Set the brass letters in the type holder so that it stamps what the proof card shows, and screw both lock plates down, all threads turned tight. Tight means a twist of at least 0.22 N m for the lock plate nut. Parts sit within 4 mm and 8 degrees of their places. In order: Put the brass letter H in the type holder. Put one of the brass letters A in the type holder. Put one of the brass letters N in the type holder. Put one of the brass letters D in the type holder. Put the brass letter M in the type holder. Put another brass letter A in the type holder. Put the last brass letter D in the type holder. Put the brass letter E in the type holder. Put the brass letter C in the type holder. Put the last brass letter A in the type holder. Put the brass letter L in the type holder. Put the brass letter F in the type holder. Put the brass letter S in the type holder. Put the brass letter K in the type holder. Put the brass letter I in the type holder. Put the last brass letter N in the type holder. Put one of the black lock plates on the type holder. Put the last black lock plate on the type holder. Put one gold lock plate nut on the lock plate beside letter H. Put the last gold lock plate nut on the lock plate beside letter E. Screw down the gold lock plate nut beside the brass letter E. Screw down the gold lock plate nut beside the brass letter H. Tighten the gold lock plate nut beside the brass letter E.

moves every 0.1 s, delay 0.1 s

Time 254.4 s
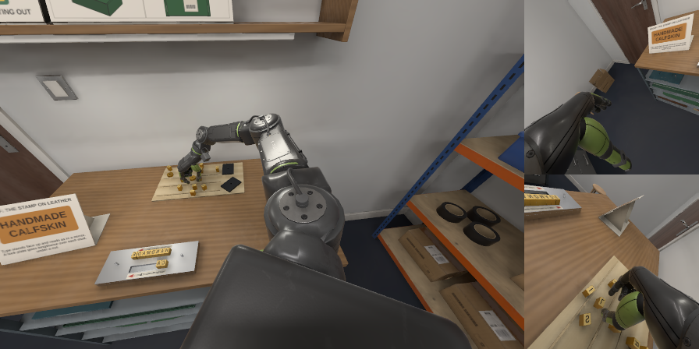C542 R428639388502600501405502470014t515526624i515567626m506544574r490540566l479539559e507564360 L393556176501600500593499464096t515512623i521394624m504394625r487393622l472396602e440552109 E430542

R501513498t500504500i500494500
R501507499500501500500t500504500i501494500
R501502499t500504500i501494500
Rt499500500i500498499
Rt500504499i500494498m500500499l500500499
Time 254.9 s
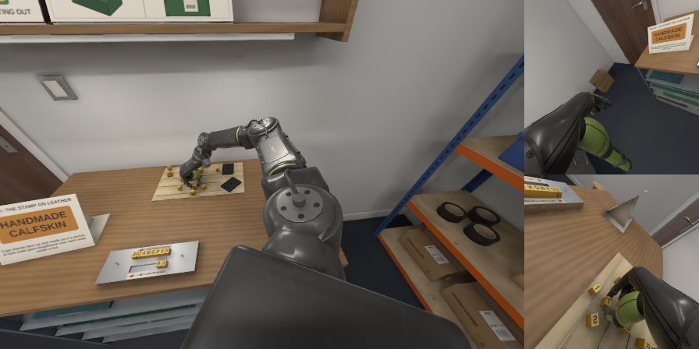C542 R428644387502600500404502471007t515530625i516560626m506544574r490540566l479539559e507567360 L393556176501600500593499464096t515512623i521394624m504394625r487393622l472396602e440552109 E430542

Rt501509497i501490496m500500497r500500497l501500497
R501497500t502512496i502489496
R501492499m500500497r500500497l501501497
R500485498t501512497m500500497r500500497l501500498
R500476494500497500500m500500497r500500497l500500498
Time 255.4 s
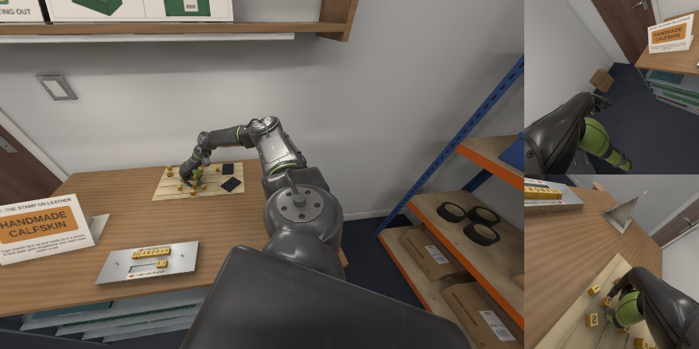C542 R428642387502600501404502471006t515531624i516559625m506544571r490540563l479540556e507566360 L393556176501600500593499464096t515512623i521394624m504394625r487393622l472396602e440552109 E430542

R500472486500493500500m500500497r500500497l500500498
R498478471500487499500
R496487458501481498500i501489497m500500497r500501497l500501498e498491501
R495493449501477498500e494492500
R495495445501475498500m500500497l500501498
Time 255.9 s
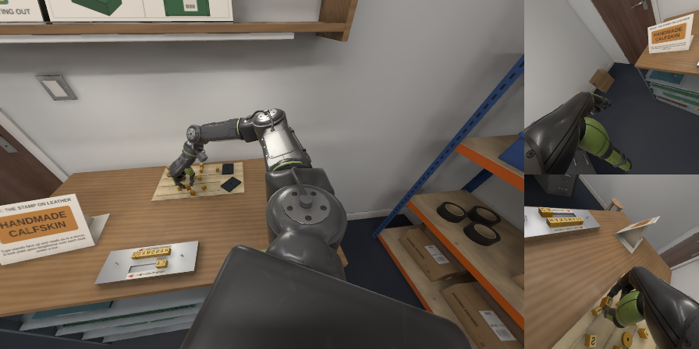C542 R426632373503600502414504449006t515531624i516559625m506544566r490540558l479540553e510561360 L393556176501600500593499464096t515512623i521394624m504394625r487393622l472396602e439552109 E430542

R495497442501473498500t502511497m500500497r499501499
R495498441502473498500
R496499441502473498500e479497497
R496499440502472499500t501511497m500501499r500501499l500501499e475496495
R496499440502472499500
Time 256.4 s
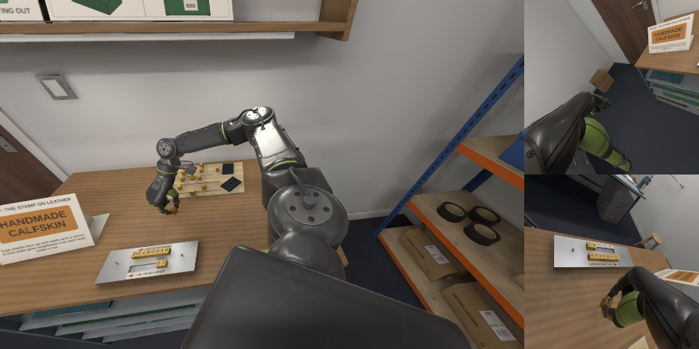C542 R423631342504600508450509414006t516531624i516559626m506544563r490541557l478541551e502559359 L393556176501600500593499464096t515512623i521394624m504394625r487393622l472396602e439552109 E430542

R495499441502473499500
R496500444502475499500
R497500448502476500500e466499487
R498502454501479500500e468498486
R498505461501482500500
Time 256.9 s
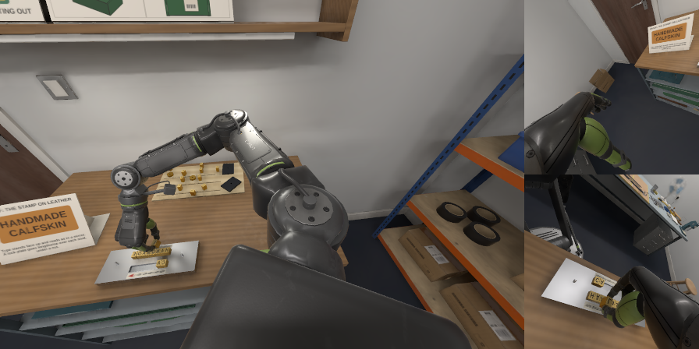C542 R420632312500599514497514401006t515531624i516559626m506545562r490542556l478542551e485559355 L393556176501600500593499464096t515512623i521394624m504394625r487393622l472396602e440552109 E430542

R499510474501488500500
R500514487500494500500
R501512497
R501507500
R501502501
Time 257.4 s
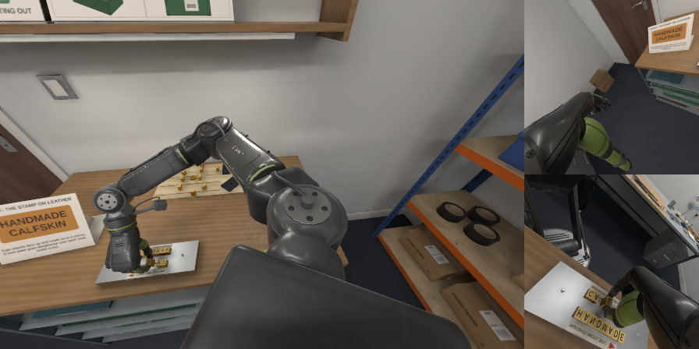C542 R419638302499599514512514402006t515531624i516559626m506545562r490542556l478542551e476562350 L393556176501600500593499464096t515512623i521394624m504394625r487393622l472396602e440552110 E430542

hold
hold
hold
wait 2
R503501501501500502500
R506502500501499503500
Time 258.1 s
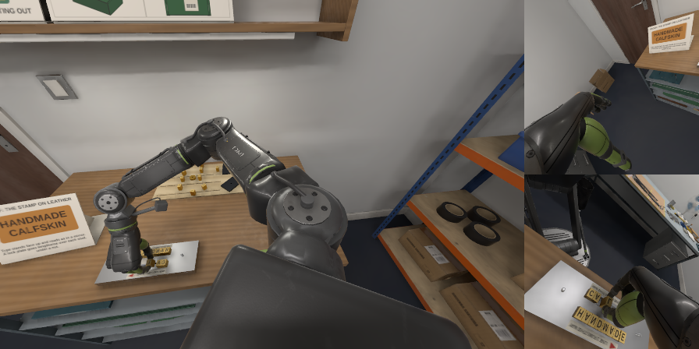C542 R419638302498599514512514402006t515531624i516559626m506545562r490542556l478542551e476562350 L393556176501600500593499464096t515512623i521394624m504394625r487393622l472396602e440552110 E430542

R507502500500499503500
R505502500500499503500
R503502500
R502502500
R501501499
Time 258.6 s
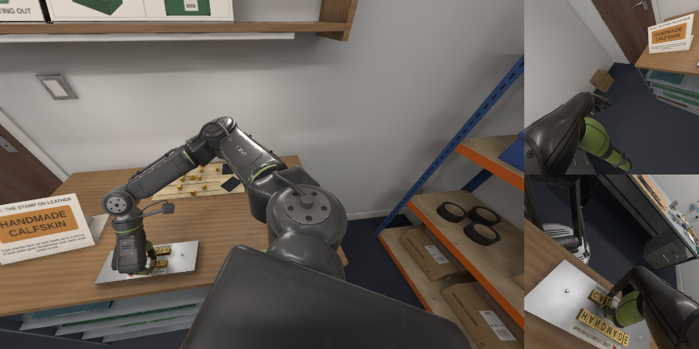C542 R421640302494599515513516402006t515531624i516559626m506545562r490542556l478542551e478563351 L393556176501600500593499464096t515512623i521394624m504394625r487393622l472396602e440552110 E430542

R501500498499500500500
R501500499498500499500
R501500501496500499500
R502501502493500499500
R502501503491500499500
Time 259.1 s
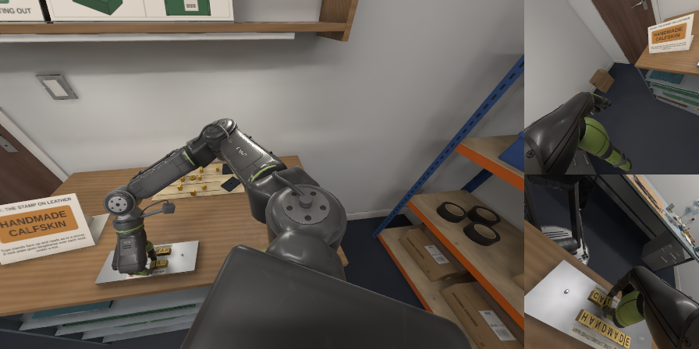C542 R421641302495599511513511401006t515531624i516559626m506545562r490542556l478542551e479564351 L393556176501600500593499464096t515512623i521394624m504394625r487393622l472396602e440552110 E430542

R502501504491500499500
R502501504493500500500
hold
hold
hold
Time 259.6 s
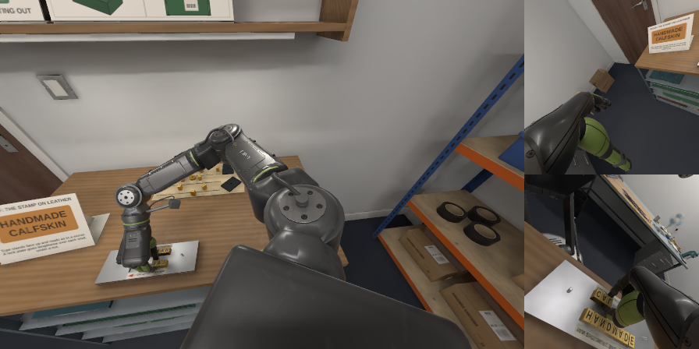C542 R421642303496600499513500401006t515531624i516559626m506545562r490542556l478542551e482568352 L393556176501600500593499464096t515512623i521394624m504394625r487393622l472396602e440552110 E430542

R501500500t501506498i501494498
Rt499500500i500499500
R501500498t500498500i500502500
R502498497t500496500i499504500
R502493498t500492500i499511500m500500502r500499502l500499501e498493500
R501487502500501500500t501493500i500509500m500497504r500497503l501497503
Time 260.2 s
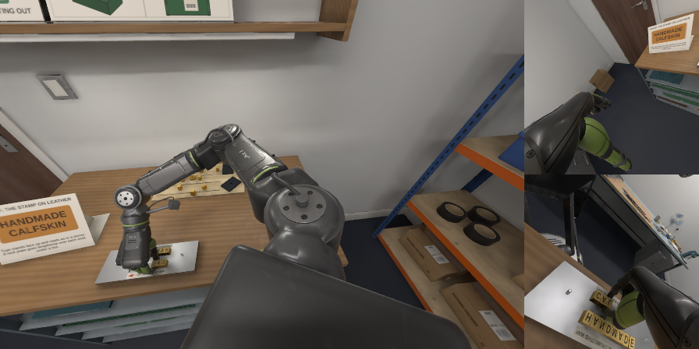C542 R422642302496600499513500401012t515527624i515562626m506545563r490542556l478542551e481568352 L393556176501600500593499464096t515512623i521394624m504394625r487393622l472396602e440552109 E430542

R501484515500506501500t500496500m500498508r500499506l500499504
R502484530500512502500t500501500m500499504r500500504l500499503
R503489542500516503500t500502500m500500506r500500503l501500505
R503494548500519504500i500499500m500500505r500500502
R503497552500521504500r500500502l501500504e532496510
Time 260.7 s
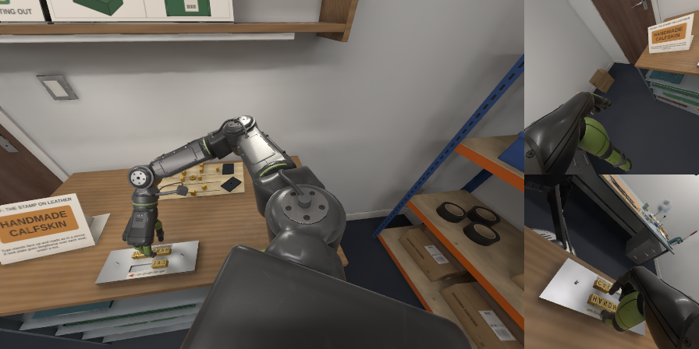C542 R422635316492600501493500400018t515524624i516570626m506543571r490540562l479539557e490564356 L393556176501600500593499464096t515512623i521394624m504394625r487393622l472396602e440552109 E430542

R503498554501521503500r500500502l500500502e531494508
R503499556502522504500m500501501r500500502e528497506
R503500557502523504500r500500502e528500504
R503499559502524504500e523500503
R503501560503524504500e519500502
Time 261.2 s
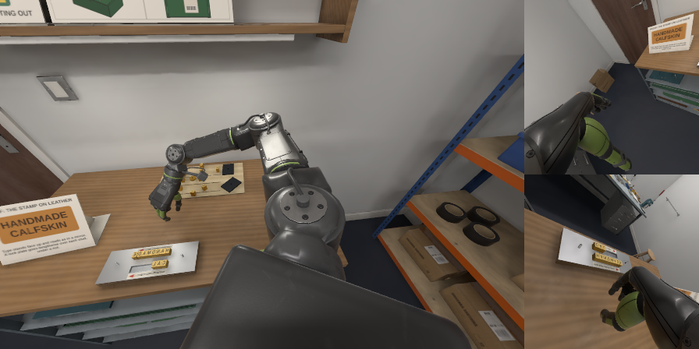C542 R423635346487599507453500412018t515524624i516569626m506544574r490540566l479539559e507564360 L393557176501600500593499464096t515512623i521394624m504394625r487393622l472396602e440553109 E430542

R503501559503524503500e515499501
R502499558503524503500e508498501
R502500558504524503500
R502501559504524503500
R502500559504524503500
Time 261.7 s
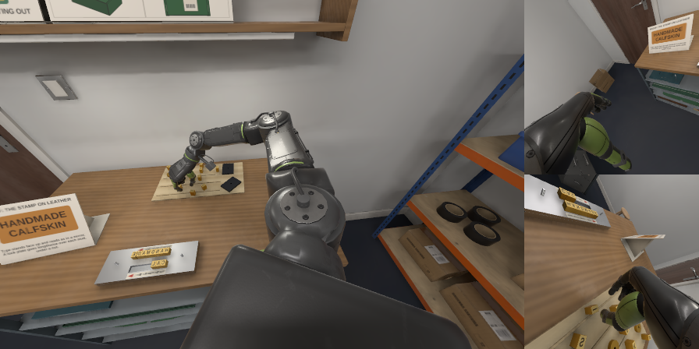C542 R424635380488597519418501442018t515524624i516569626m506544574r490540566l479539559e513563361 L393556176501600500593499464096t515512623i521394624m504394625r487393622l472396602e439552109 E430542

R502500558505524502500
R501500558505523501500e485501498
R501501557505523501500e478502498
R500500554505522501500
R500500548504520500500
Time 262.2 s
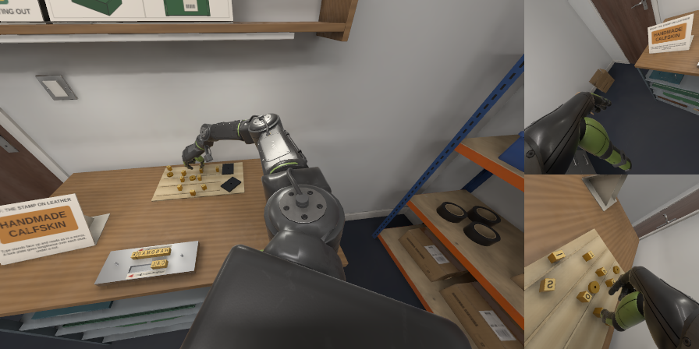C542 R426636412496595530401501484018t515524624i516569626m506544574r490540566l479539559e507564360 L393556176501600500593499464096t515512623i521394624m504394625r487393622l472396602e439552109 E430542

R500499535503515500500
R500500520503509500500
R500499509502504500500
hold
hold
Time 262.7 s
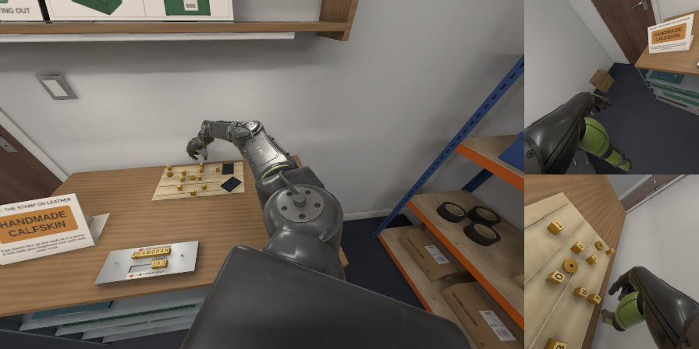C542 R427636427503594534400501504018t515524624i516569626m506544574r490540566l479539559e496568357 L393556176501600500593499464096t515512623i521394624m504394625r487393622l472396602e440552109 E430542

hold
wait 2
R500498498
R499498498
hold
hold
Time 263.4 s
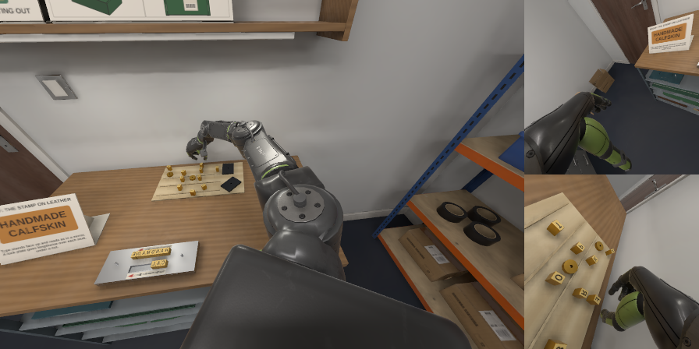C542 R426636426503594534400502503018t515524624i516569626m506544574r490540566l479539559e496568357 L393556176501600500593499464096t515512623i521394624m504394625r487393622l472396602e439552109 E430542

R501498499
hold
R501502498t500504500i500494500
R501510495500501500500
R500515493t500504500i500494499
R500515495t500504500i500493499
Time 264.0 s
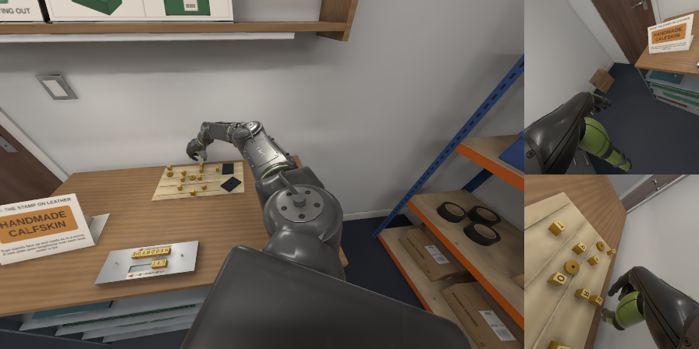C542 R426639425503594534400502504013t515527624i516565626m506544574r490540566l479539559e496569357 L393556176501600500593499464096t515512623i521394624m504394625r487393622l472396602e439552109 E430542

R500511497t500504500
R501504499t500504500i500496500
R501500499t499504500i500496500
Rt500504500i500501500
Rt500502499i500497499
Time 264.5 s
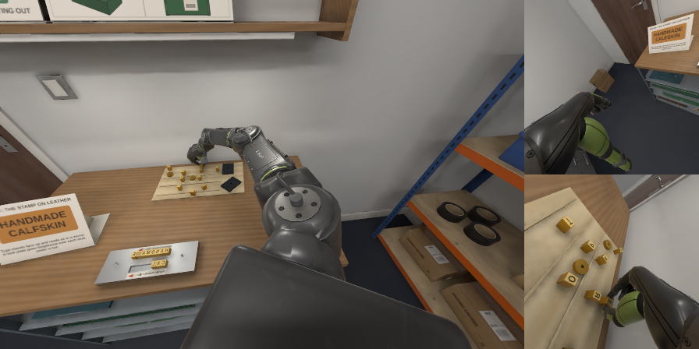C542 R426644424503594534400502504005t515532624i516559625m506544574r490540566l479539559e495572356 L393556176501600500593499464096t515512623i521394624m504394625r487393622l472396602e440552109 E430542

Rt501506498i501493498m500500497r500500498l500500498
R500495500t501510497i502488496r500500497
R500489499i502490496m500500497r500500497l501500497
R499481495500503501500t501511497i502490497m500500497r500500497
R498475487500508501500m500500497r500500497l501501498e517469508
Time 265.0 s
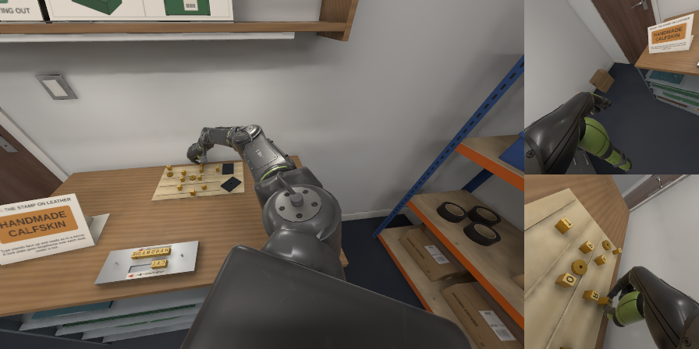C542 R426642424503594534400502504003t515533624i516557625m506544572r490540563l479539557e496571357 L393556176501600500593499464096t515512623i521394624m504394625r487393622l472396602e440552109 E430542

R497477480500512500500i501490497m500500497r500500497l500500498
R497487477500514500500m500500497r500500497l500500498
R497494476500514500500e503479501
R496496476499514500500m500500497r500501497l500501498e502487500
R496497475499515500500e500493500
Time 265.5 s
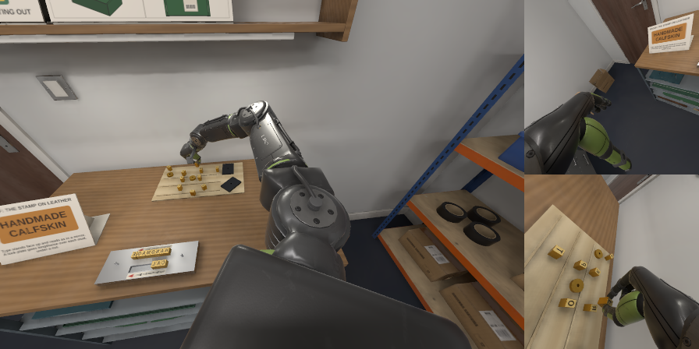C542 R424634415510594534403501525003t515533624i516557625m507544567r490540559l479540554e502556359 L393556176501600500593499464096t515512623i521394624m504394625r487393622l472396602e440552109 E430542

R495498470500519500500m500500497l500501498e498499500
R494498465500523501500e496503499
R492497460500527501500m500501498r499501499l500501499e487508498
R491498455501530500500
R490498452501531500500
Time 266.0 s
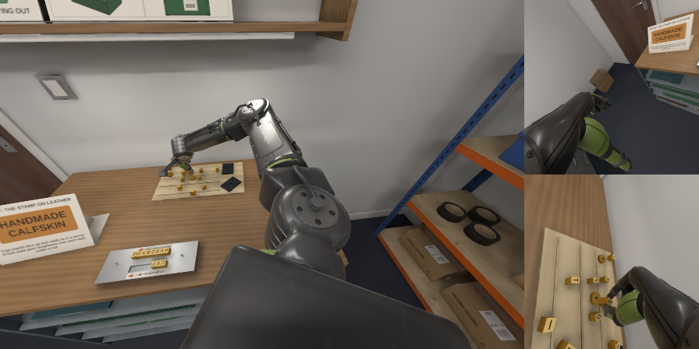C542 R421633397521594527420500559003t515533624i516557625m507545564r490541557l478541552e500555359 L393556176501600500593499464096t515512623i521394624m504394625r487393622l472396602e439552109 E430542

R490499451501532500500r500502499
R491500451500532500500
R492502451500532499500e454504478
R494505458500528499500e458505477
R495511467500521499500
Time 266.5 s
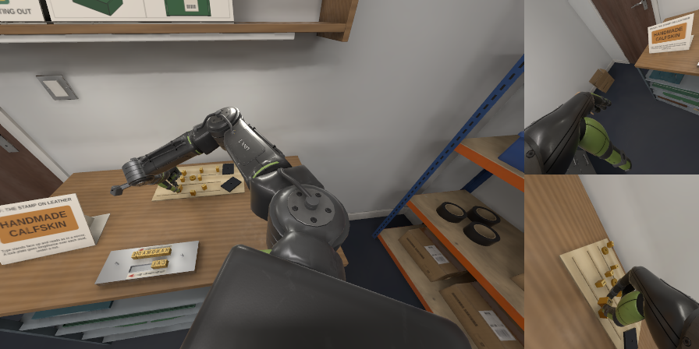C542 R416633371532594514466498594003t515533624i516557625m507545563r490543556l478542551e479558352 L393556176501600500593499464096t515512623i521394624m504394625r487393622l472396602e440552109 E430542

R497516479499514499500
R500519491
R501517499
R501511501
R501505500500500501500
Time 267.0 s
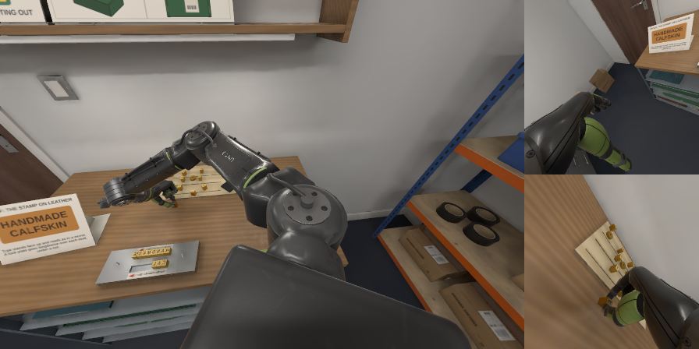C542 R414642361535593506488498599003t515533624i516557625m507545563r490543556l478542551e469564345 L393557176501600500593499464096t515512623i521394624m504394625r487393622l472396602e440553109 E430542

R501501500
hold
R501499500
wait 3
R502499500
hold
R501499501
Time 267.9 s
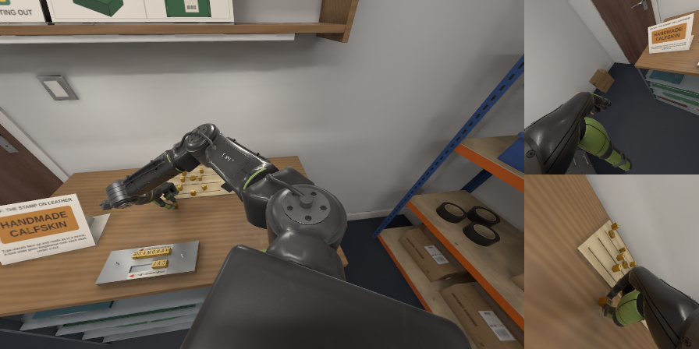C542 R414644361534594506488498599003t515533624i516557625m507545563r490543556l478542551e469565345 L393557176501600500593499464096t515512623i521394624m504394625r487393622l472396602e440553109 E430542

hold
hold
hold
R501501500
R501503500
R501504500
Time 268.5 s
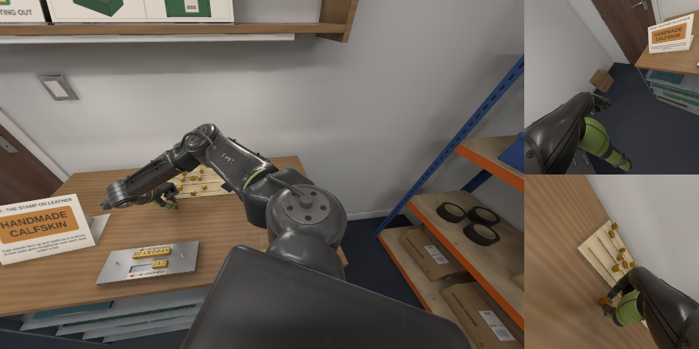C542 R414644361534594506488498599003t515533624i516557625m507545563r490543556l478542551e469565345 L393557176501600500593499464096t515512623i521394624m504394625r487393622l472396602e440553109 E430542

R501503500
R501502500
R501501500
hold
R501500500
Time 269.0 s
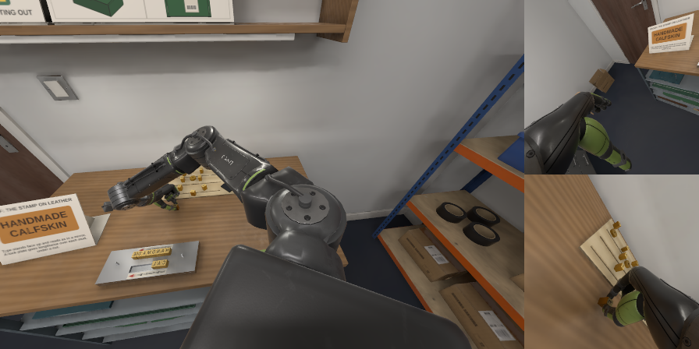C542 R414646361534594506488498599003t515533624i516557625m507545563r490543556l478542551e469566345 L393557176501600500593499464096t515512623i521394624m504394625r487393622l472396602e440553109 E430542

hold
Rt503510497
Rt502508498i501492497
R501501500t500503499i500497499
Rt500499500i500501500
Rt500497500i500503500
R501498501t500495500i499505500
R501492501t500488500i499514500m500498503r500498504l501498502
R502485500t500492500i499512500m500499503r500499504l500499503
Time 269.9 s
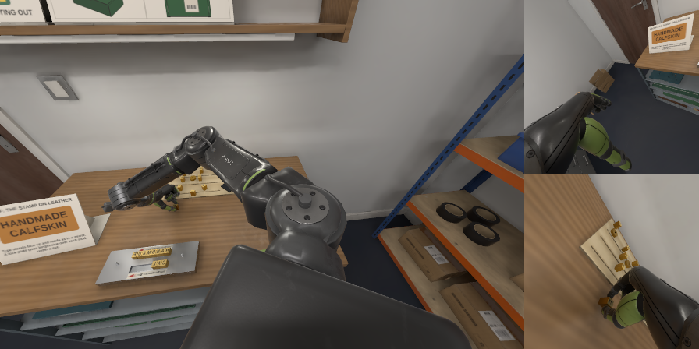C542 R414646361534594506488498599010t515529624i515562625m507545563r490543556l478542551e469566344 L393557176501600500593499464096t515512623i521394624m504394625r487393622l472396602e440553109 E430542

R502477500500496501500i500507500m500499507r500498507l501498506
R502472500499490502500m500499507r500500504l500499504e515480512
R502478501498480504500m500500506r500500503l500500503e522481516
R503489501498472506500m500500504r500500502l500500502e532488519
R503497501497469506500r500500502e537494519
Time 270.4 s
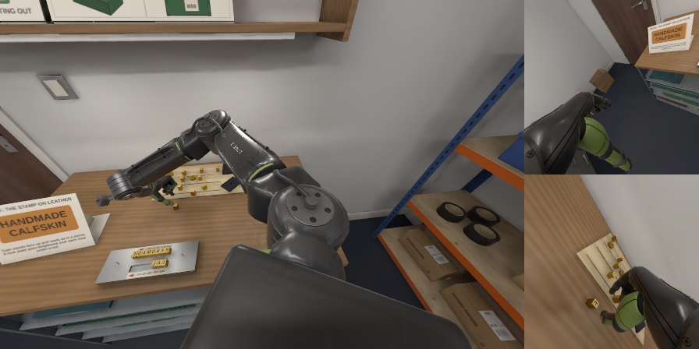C542 R414635362528595512466498594021t515522624i515572625m507543572r490541563l478540557e476558350 L393556176501600500593499464096t515512623i521394624m504394625r487393622l472396602e440553110 E430542

R503501501495468506500r500500502
R502502501495468506500l501500501
R502501502494468505500r500499501
R502502502494468504500r500499501e533499510
R502502502493469504500
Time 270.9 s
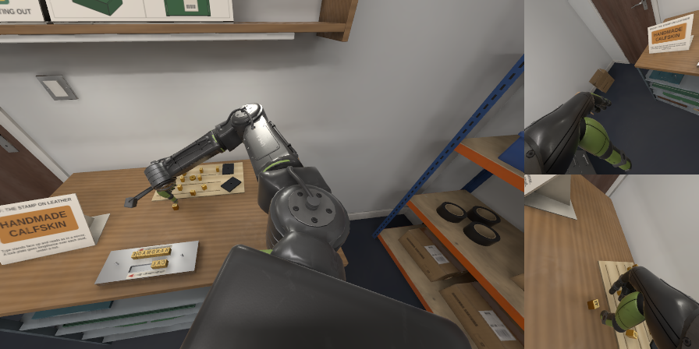C542 R415636362511598514419500558021t515522624i515572625m507543574r490541566l479539559e496557358 L393556176501600500593499464096t515512623i521394624m504394625r487393622l472396602e440553109 E430542

R502502502493470503500
R501503503493472502500
R500501503494475501500
R500500503495478501500
R500500502496480501500
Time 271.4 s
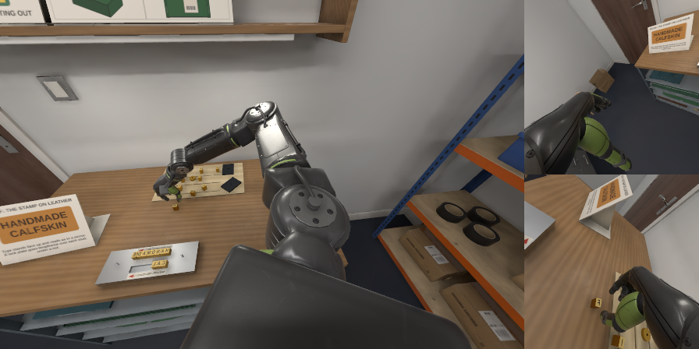C542 R414638362503600505400502509021t515522624i515572625m507543574r490540566l479539559e506557360 L393557176501600500593499464096t515512623i521394624m504394625r487393622l472396602e440553109 E430542

R501500501497485501500
R501500500498490501500
R501499500499494500500
hold
hold
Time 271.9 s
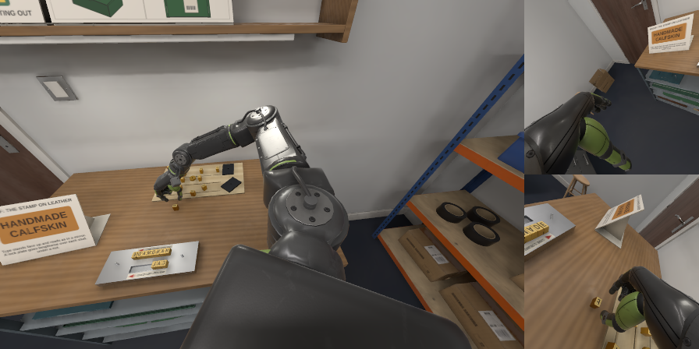C542 R414639363501600501401501488021t515522624i515572625m507543574r490540566l479539559e506559360 L393557176501600500593499464096t515512623i521394624m504394625r487393622l472396602e440553109 E430542

hold
hold
R502507495500499500500t500504500i500495500
R502515492500498500500
R501517494t500504500i500494500
R501514496500499500500t500504500i500494500
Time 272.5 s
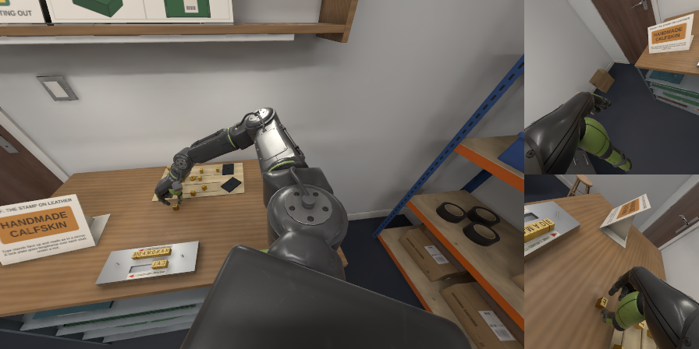C542 R415643361501600501401501486015t515525624i515568626m507543574r490540566l479539559e505561360 L393557176501600500593499464096t515512623i521394624m504394625r487393622l472396602e440553109 E430542

R501508498i500494500
Rt500503500i500494500
R501499500t500504500i501494500
Rt500504500i501494500
Rt500501500i501497499
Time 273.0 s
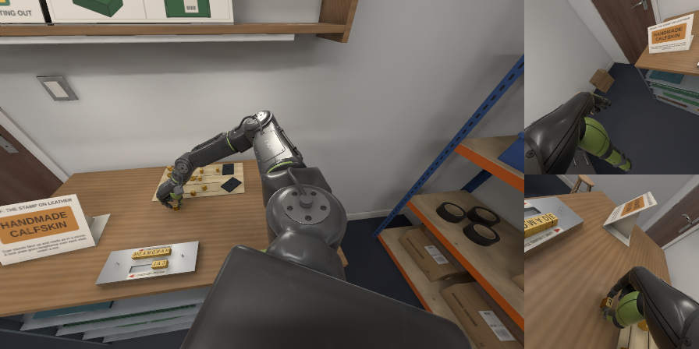C542 R415647360501600501401501486007t515530624i516560626m507543574r490540566l479539559e504563360 L393557176501600500593499464096t515512623i521394624m504394625r487393622l472396602e440553109 E430542

R501498500t500504499i501493498m499500499r500500499l500500499
R501493500t501509497i502490496m500500497r500500497l500500497
R501485500t501512497i501489496
R501474498500501500500t501513496i501488496m500500497r500500497l501500497
R501468495500503500500m500500497r500500497
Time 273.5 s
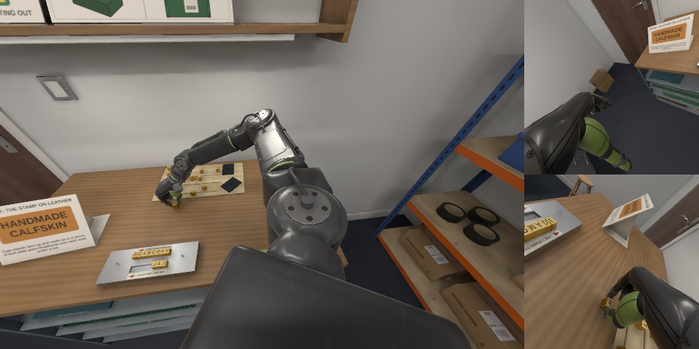C542 R415642360501600501401501486006t515530624i516558625m507543571r490540563l479539557e505561360 L393557176501600500593499464096t515512623i521394624m504394625r487393622l472396602e440553109 E430542

R502475487500509501500m500500497l501501498
R503486479499516501500t501511497i502488496m500500497r500500497l500500498
R502491475499519502500
R502493473500520502500m500500497r500501497l500500498
R502496471500522503500
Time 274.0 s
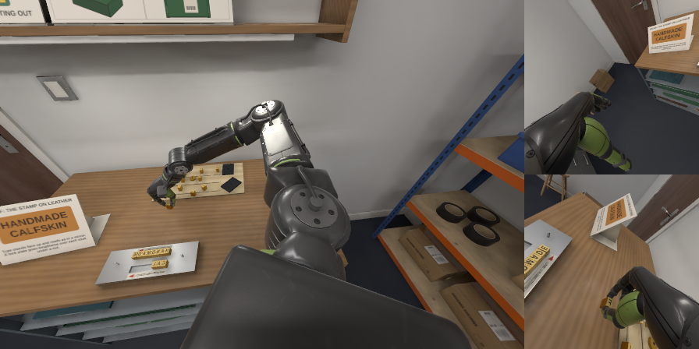C542 R415633351499600501401499510006t515530624i516558626m507544567r490540559l479540554e509556361 L393557176501600500593499464096t515512623i521394624m504394625r487393622l472396602e440553109 E430542

R501497471500523503500m500500497r500501498l500501498
R501498467501526503500
R502499460502531503500m500501498r499501499l500501499
R502499457502533503500e451510488
R502499456502533503500e440509480
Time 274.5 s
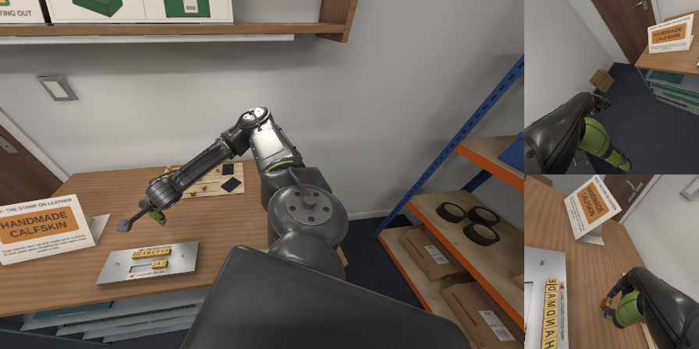C542 R416632332494600505418493557006t515530624i516558626m507544563r490541557l478541551e501560359 L393557176501600500593499464096t515512623i521394624m504394625r487393622l472396602e440553109 E430542

R502500456503534502500r500501499l500501499
R502500456504534502500
R502502456504534501500e437518456
R503505457503533500500e441510449
R502509466503526500500e456502457
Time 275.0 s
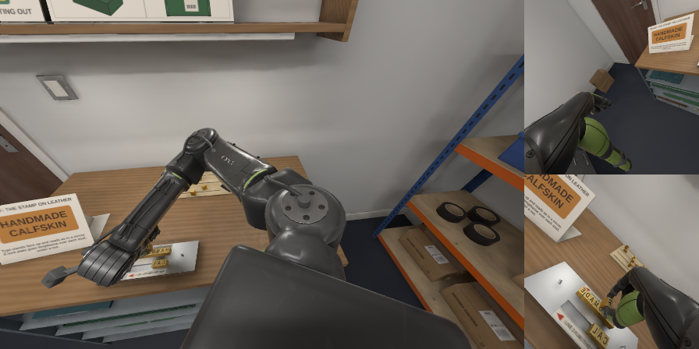C542 R416632309494599514468485594006t515530624i516558626m507545563r490542556l478542551e468567344 L393556176501600500593499464096t515512623i521394624m504394625r487393622l472396602e440552110 E430542

R502514479502516499500e472502468
R502514492501508499500e486500483
R502510499e493498491
R501505501e498498498
Re499499499
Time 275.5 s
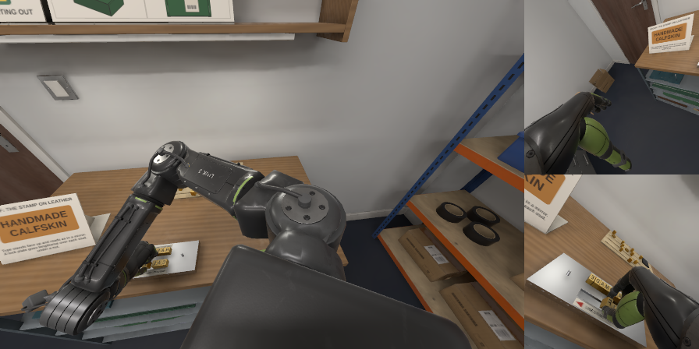C542 R416638302498598518489481598006t515530624i516558626m507545563r490542556l478542551e454568330 L394556176501600500593499464096t515512623i521394624m504394625r487393622l472396602e440552110 E430542

hold
hold
hold
R503500501
R504502502
